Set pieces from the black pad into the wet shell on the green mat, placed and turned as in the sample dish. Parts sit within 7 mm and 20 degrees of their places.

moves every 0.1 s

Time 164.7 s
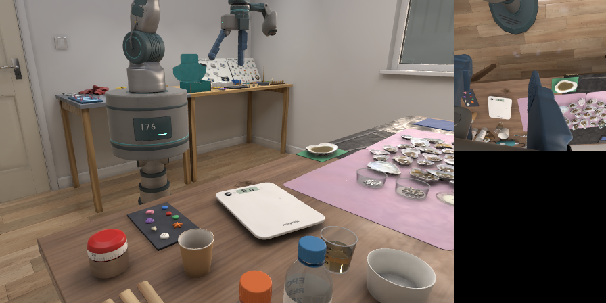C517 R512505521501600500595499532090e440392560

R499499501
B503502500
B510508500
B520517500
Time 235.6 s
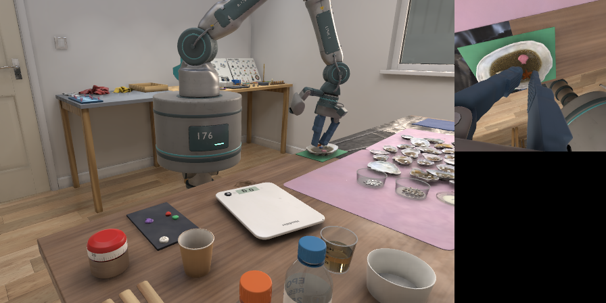C517 R582576513481598496404481479016e553427523

R496506503
R498503502500500500504
hold
hold
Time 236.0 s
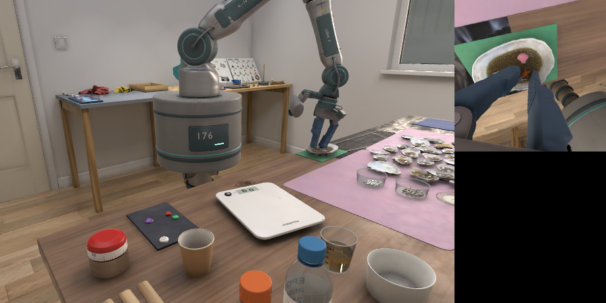C517 R581578513481598496404481479020e554428523

hold
hold
hold
hold
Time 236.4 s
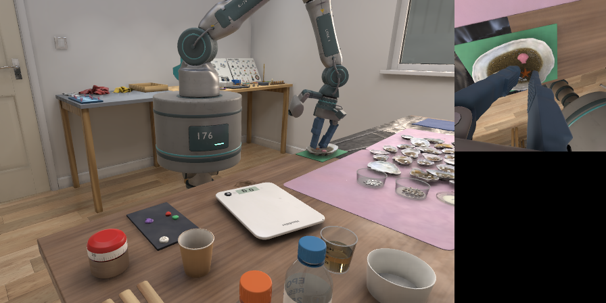C517 R582578513481598496404481479020e554428523

hold
hold
hold
hold
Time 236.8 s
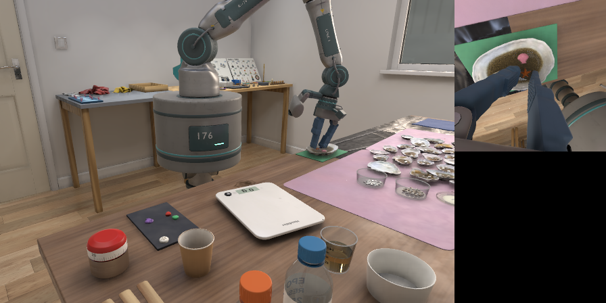C517 R582578513481598496404481479020e554428523

hold
R499496500499500499503
R498494500
R495491496500500500500
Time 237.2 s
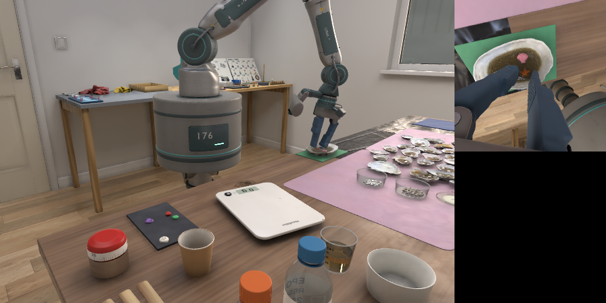C517 R581576513482598495404481479023e553427523

R490489490500501500503
R484487480500503500500
R477485473499507499500
R470484463498514499500
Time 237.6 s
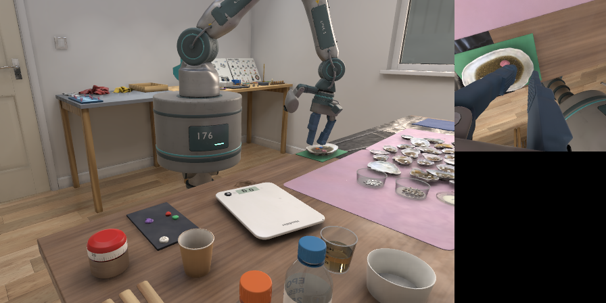C517 R575572505482598496403482486026e549423518

R464484456497521498495
R461487450497531498500
R460490449496539497500
R462493452495545497500
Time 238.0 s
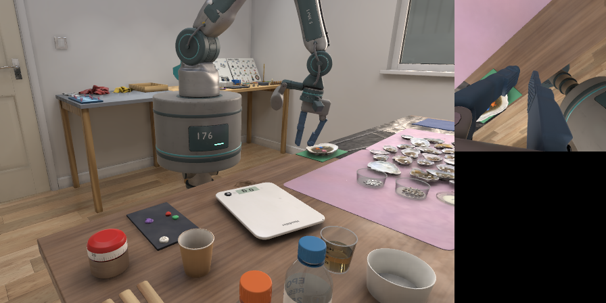C517 R561567487485599500404485523021e537417505

R465495456494546498500
R467497459494547498500
R468499460495547498500
R468499461495548498500
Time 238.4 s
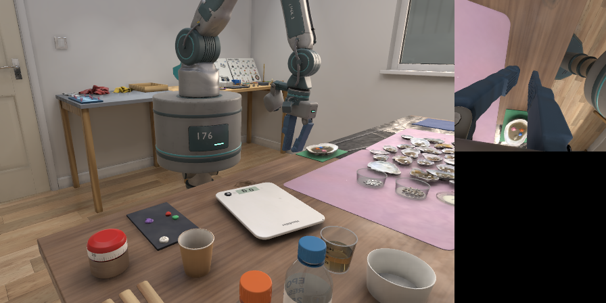C517 R548566470489599502437492577021e527415493

R469499460495548498500
R469499460495547498500
R468499460496547498500
R468499460497547498500
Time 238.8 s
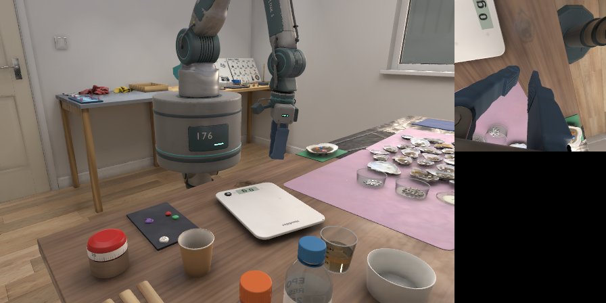C517 R535566454494600503498497600021e516415482

R469499460497547498500
R469499460497547499500
R469498461497547499500
R469498460497547499500
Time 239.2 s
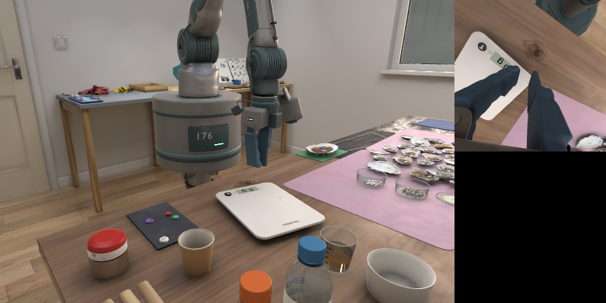C517 R523566437498600503560499580021e505417474

R469499460497547498500
R469500460497547498500
R469499460497547498500
R469499460498547498500
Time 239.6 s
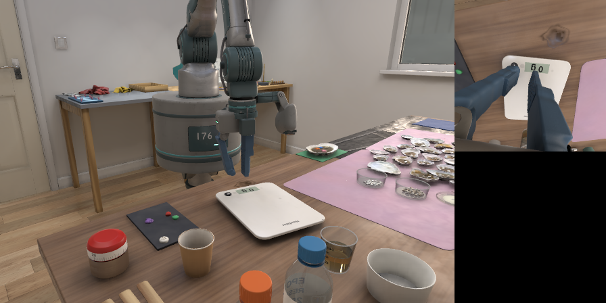C517 R509566419503600499598497518021e495420467

R469499461498547498500
R469500460498547498500
R468501458498546497500
R465504454498545497500
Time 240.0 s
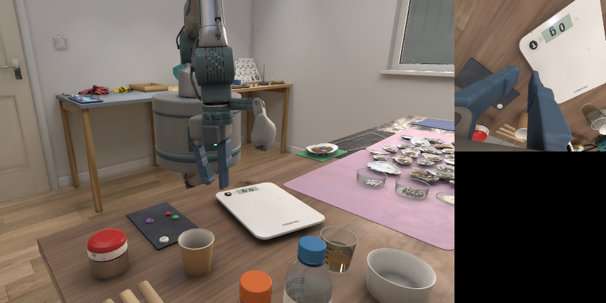C517 R496567402506600495589493454021e486424461

R462506451498543497500
R461509450499536498500
R463512452499527498500
R469514459499517499500
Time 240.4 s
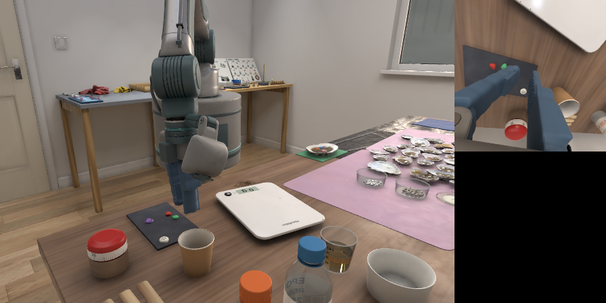C517 R482571385506600493561490421021e476435452

R476515468498510500500
R484512478
R489509486499501500500
R495506493
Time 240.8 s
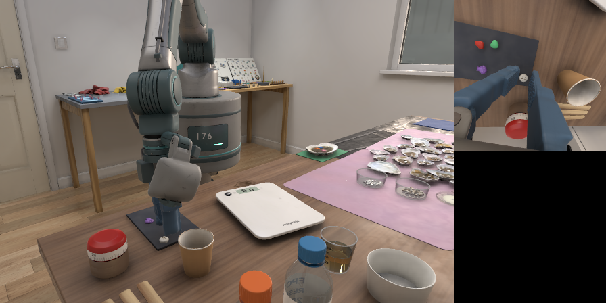C517 R474576374506599491553489416021e472444447

R498504497
R500502499
hold
hold
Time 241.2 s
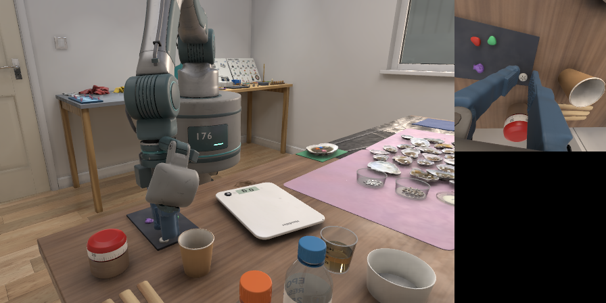C517 R473578373506599491553489416021e471446446

hold
hold
hold
hold
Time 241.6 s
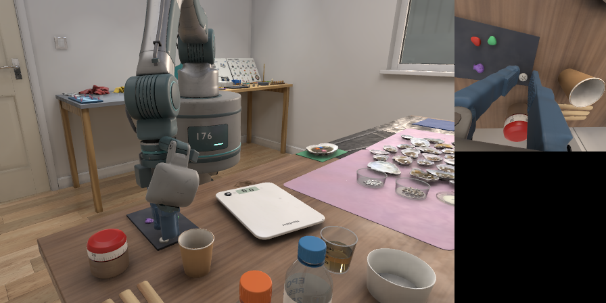C517 R473578373506599491553489416021e471446446

R502499502
hold
hold
hold
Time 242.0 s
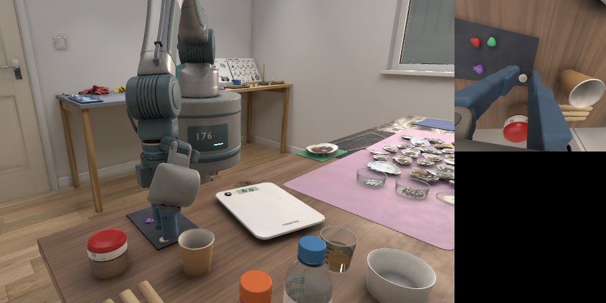C517 R474578373506599491553489416021e471446446

R499502500
R498506499
R498507500
R499504501
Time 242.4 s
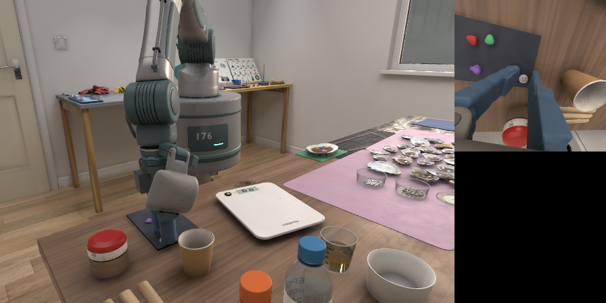C517 R473580373506599491553489416021e471448445

R499501503
R499500504
R498499505499499500500
R497498506499498500500
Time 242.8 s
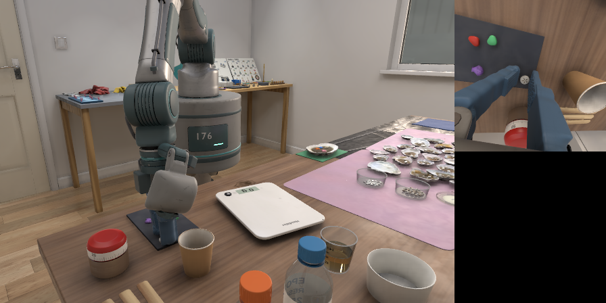C517 R472581374506599491553489416021e471448445

R496498508500497500500
R497498507500496500500
R497499507500496501500
R497499507500495501500
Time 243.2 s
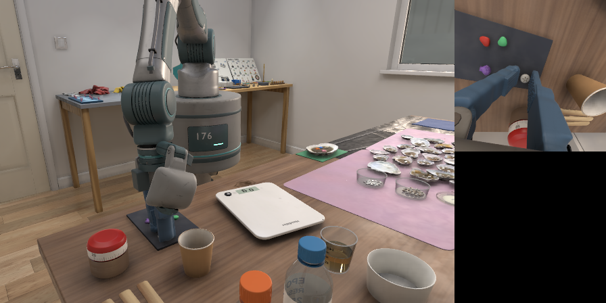C517 R470581376506599491558489419021e470446446

R497498507500495500500
R497498507500494500500
R497499507500493500500
R496499507500491500500
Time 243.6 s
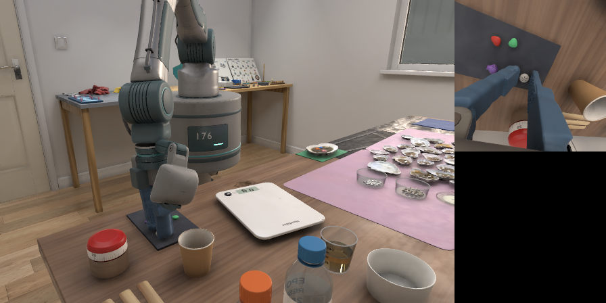C517 R469581379507599492565489425021e469445446

R496498507500490500500
R496498507500488500500
R496499507500485500500
R496499506500483500500
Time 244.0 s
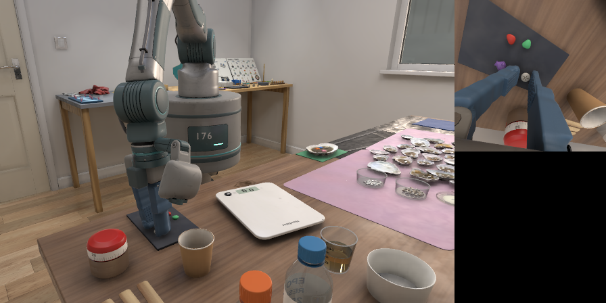C517 R467581381508599493578489438021e467444447

R497499506500481500500
R498498505500481500500
R498499505500481500500
R497499504500481500500
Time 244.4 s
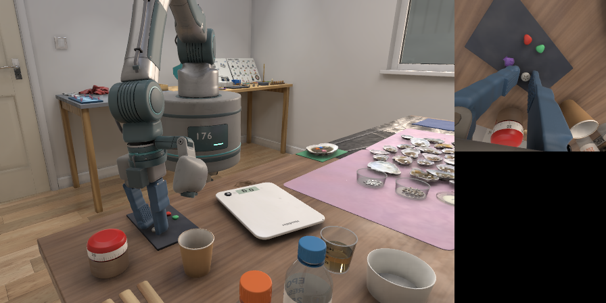C517 R466581382510599495590489458021e466444447

R498499504500480500500
R498499503500480500500
R498499503500480500500
R498498503500481500500
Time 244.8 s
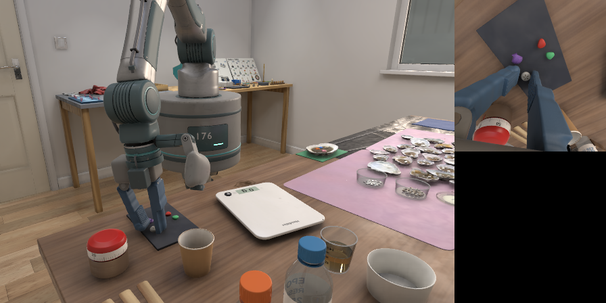C517 R465581384511599498599489488021e465445447

R498498503500481500500
R498499503500481500500
R498499503500481500500
R498499503500481500500
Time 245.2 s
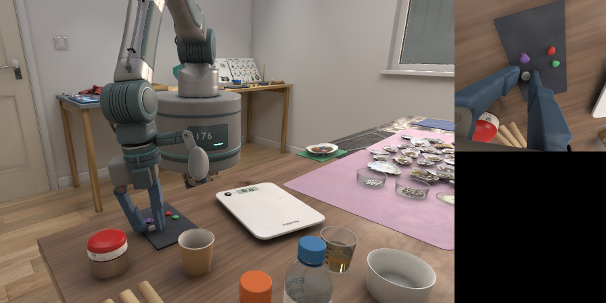C517 R464581384511599501598489515021e464445447

R498499502500480500500
R499499502500480500500
R498499501500480500500
R498499501500481500500
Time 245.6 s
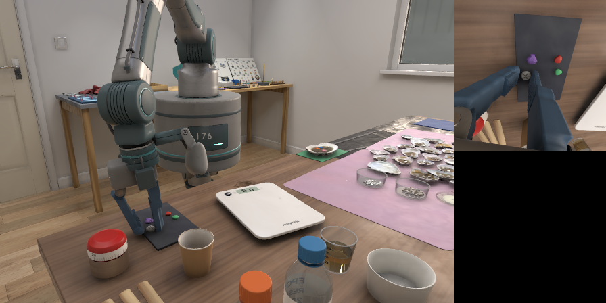C517 R463581384510599504590489542021e464446446

R498499502500481500500
R498498502500482500500
R498498500500487500500
R498498499
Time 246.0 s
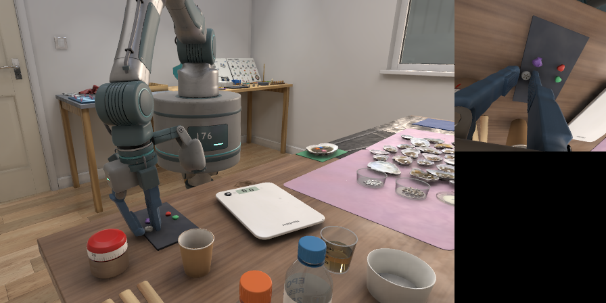C517 R462581384509599506579489560021e464447446

R499499500501499499500
R501499502502500497500
R502499502505500493500
R502498502507500491500
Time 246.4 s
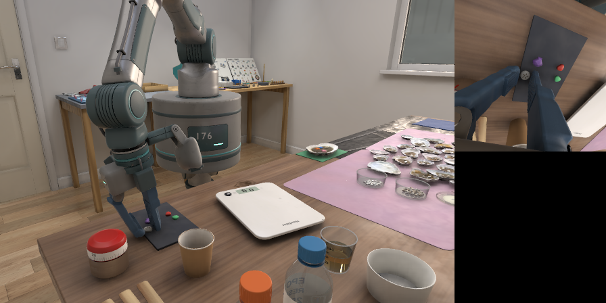C517 R462581385515598511578481559021e462449445

R500499501508500490500
R500499501507500490500
R500500501506501491500
R500500501504501494500
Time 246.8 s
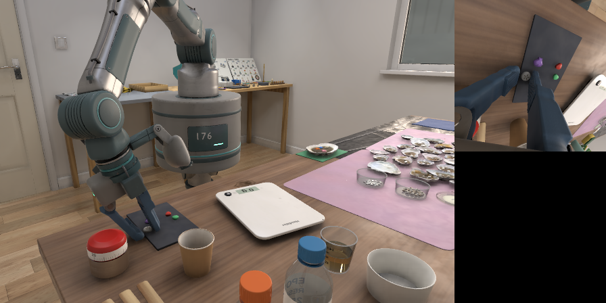C517 R462581384528594520575466556021e457457443

R501499501502500497500
hold
hold
R500499501500500500496
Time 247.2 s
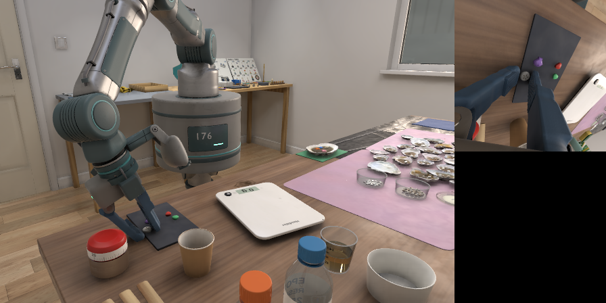C517 R462581384529593521574464556021e457459442

hold
hold
hold
hold
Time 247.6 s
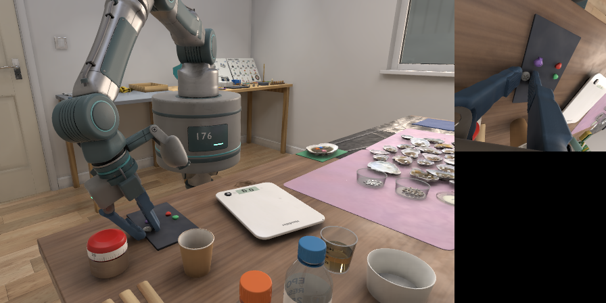C517 R462581384529593521574464556017e456459442

R500499501502500498500
R500499501504500495494
R500500501503500496495
R501500502
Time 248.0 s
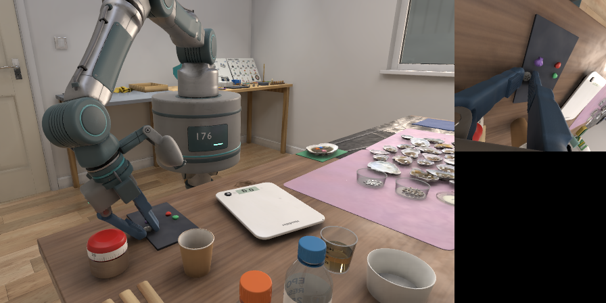C517 R462581384533591525573459555013e455463441

hold
R501498502
R503494504
R506488506
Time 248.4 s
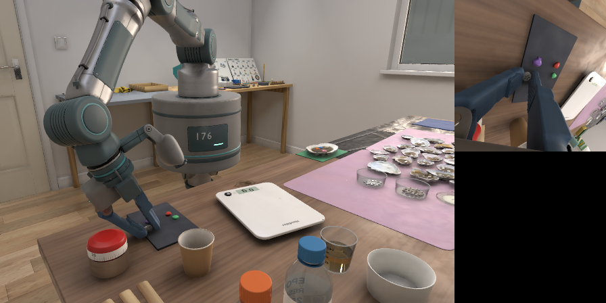C517 R463580385533591525573459555013e455462441

R506482506
R505481504
R502487502
R501494502
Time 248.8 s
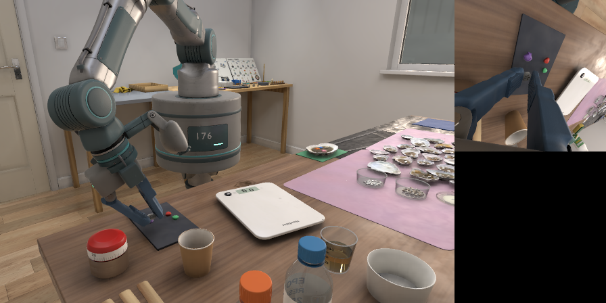C517 R464575386533591524573459555013e456456443

hold
R501498501
hold
R504496504
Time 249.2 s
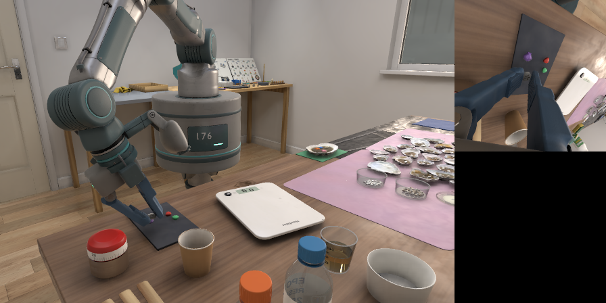C517 R464575386533591525573459555013e456456443

R508493509
R515489516
R523487524500499500500
R533486533500498500500
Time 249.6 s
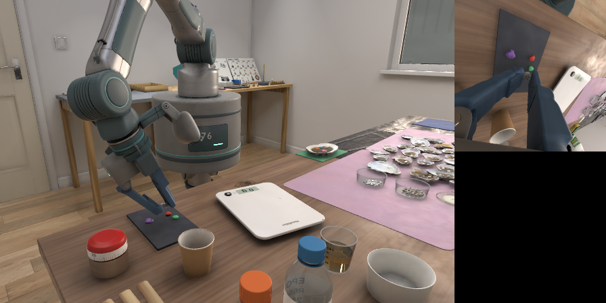C517 R471571393533591525572459555013e459449446

R541486541500497501500
R547487547500496502500
R549490550500494502500
R550493551500492502500
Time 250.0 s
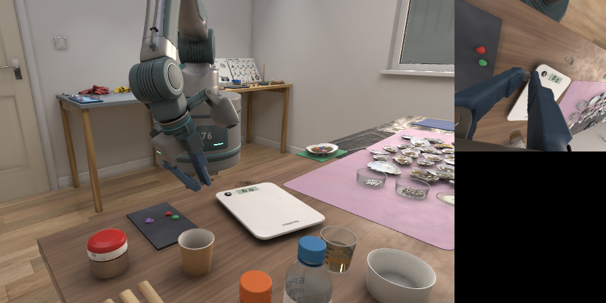C517 R490567411529592526570461560013e471434452

R550495551499491502500
R551496551499491502500
R551497551499491502500
R551498551499491502500
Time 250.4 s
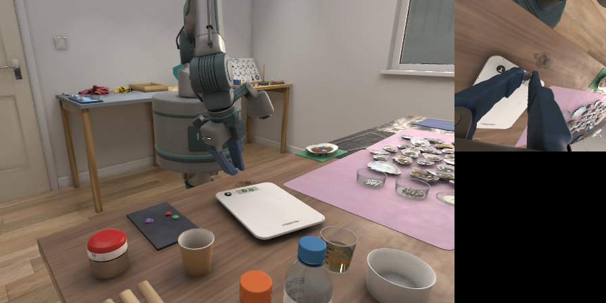C517 R508566429523593527564464568013e486425460

R550498551499490502500
R550498551499490501500
R550498551499491500500
R550498551499491500500
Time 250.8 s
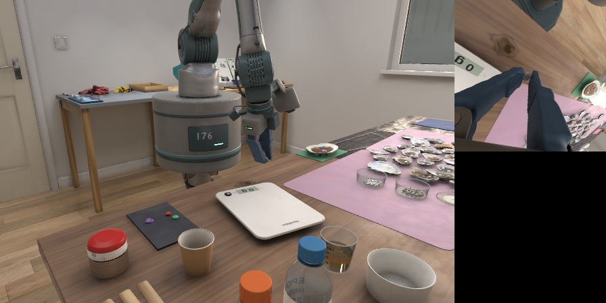C517 R531566451516595528554468578013e502420469

R550499551498491500500
R551499550498491500500
R551498550499491499500
R551498550499491499500
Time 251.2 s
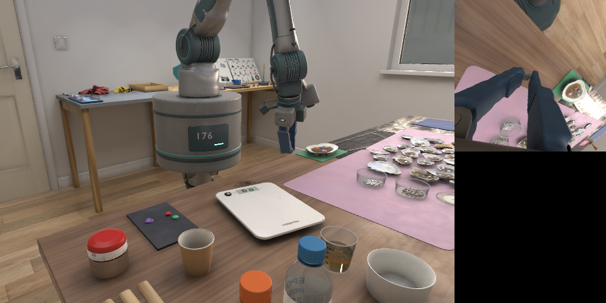C517 R551566471512596527544471585013e518417481

R550499550499491499500
R550500550500491499500
R550502550500492498500
R550504549500494498500
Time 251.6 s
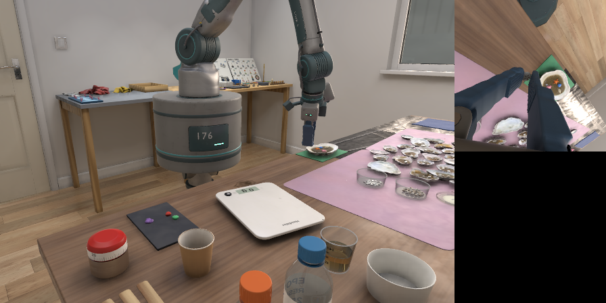C517 R569567489509596527534472590013e532418495

R549505548500496498500
R544506544501497499500
R537507537501498499500
R529507528
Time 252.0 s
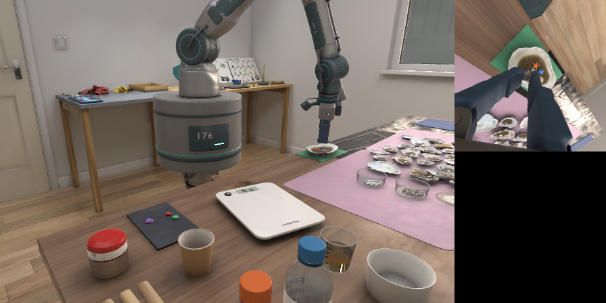C517 R588570508508596527529472591013e543422506

R521507519
R513505512
R507504505
R503502502
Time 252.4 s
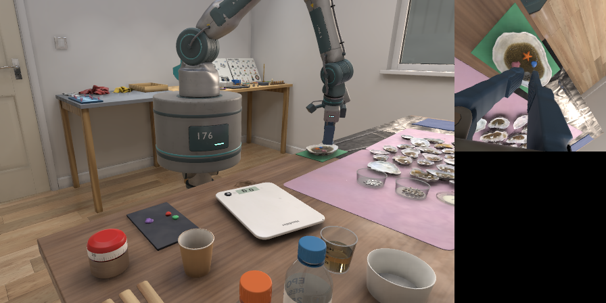C517 R593572512508596527529471591013e548425509

R501501501500500499500
hold
hold
hold
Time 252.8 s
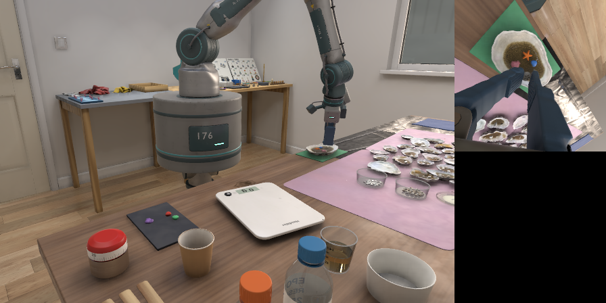C517 R593573512509596527529471591013e548426509

hold
hold
R499499500
R498499500
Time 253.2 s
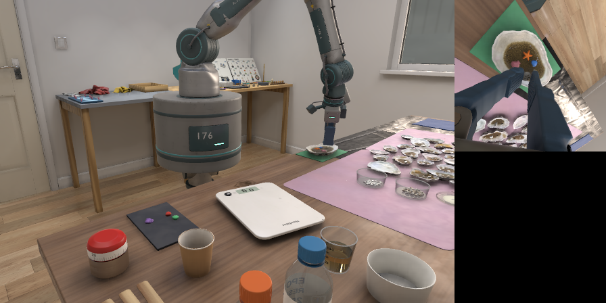C517 R593573512509596527529471591013e548426509

R497499499
hold
hold
hold
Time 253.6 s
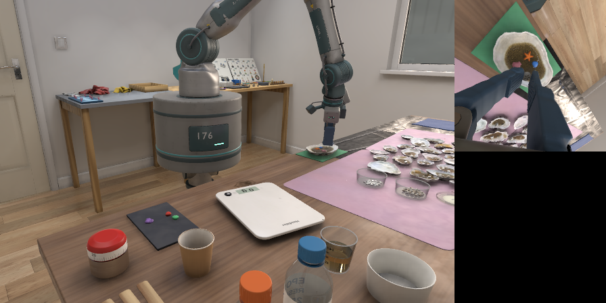C517 R593573512509596527529471591013e548426509

R499502502500501500500
R499505502499502500500
R501507503
R503507502
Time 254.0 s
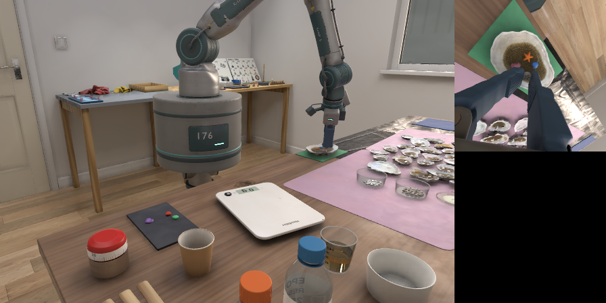C517 R593575513509596526531472591013e549427509

R502506502
R500503501500500500503
hold
R499499500
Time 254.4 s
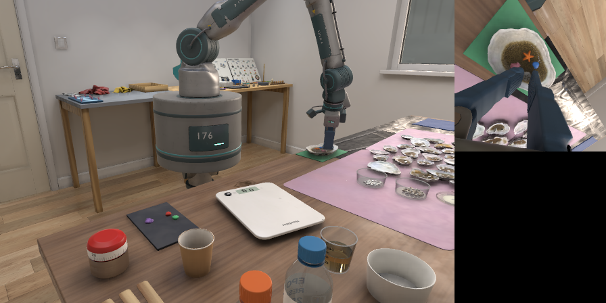C517 R594577513509596527531472591016e551429509

hold
hold
hold
hold
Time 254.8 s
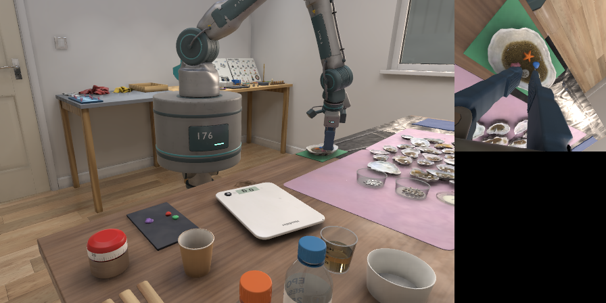C517 R594577513509596527531472591016e551429509

hold
hold
R499496501500500500503
R498493500
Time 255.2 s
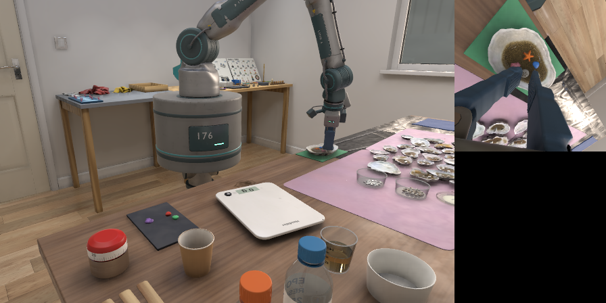C517 R594576513509596527531472591016e551429509

R495491496500501500500
R489490491
R481487482500503500497
R473485475500506501500
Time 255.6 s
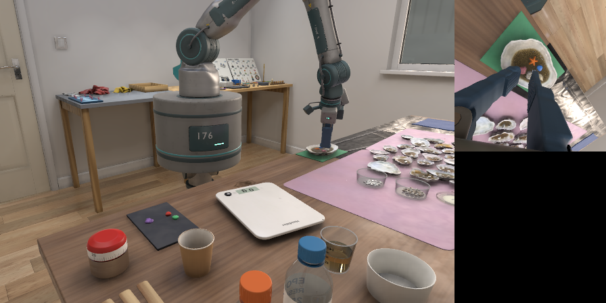C517 R589572508510596526534472590017e547425507

R464484465500513503500
R457486459499521504500
R452489454499530506500
R451492453499538507500
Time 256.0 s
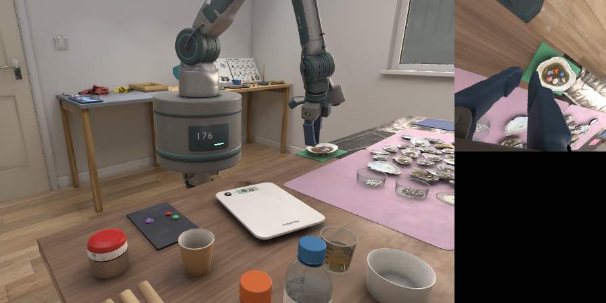C517 R574568493512596523557474578016e535418498

R453495454499544509500
R456497457499547509500
R457499459499548509500
R457499459500548508500
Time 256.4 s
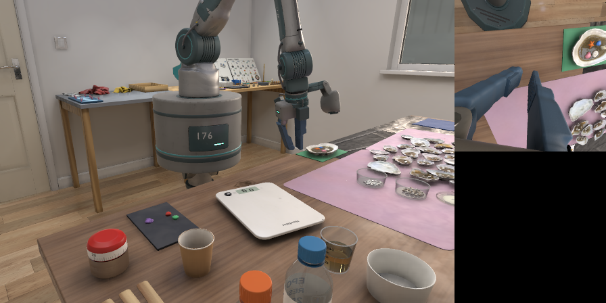C517 R554567473514598515596484521016e523415489

R457499459500548507500
R458499458499549507500
R458500459499549507500
R458500459500549507500
